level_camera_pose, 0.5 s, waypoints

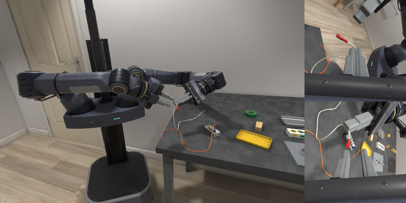R 55 260 628, 78 52 34, 57 -82 -4, 20. L 94 295 690, -89 33 -31, -44 -73 52, 0. Camera 445, -2 38 93, 100 6 0
R514565407578552534557418496020 L523574423411533469456427552000

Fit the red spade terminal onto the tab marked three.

R516569412572555542562422496020 L523574422411533469455427552000
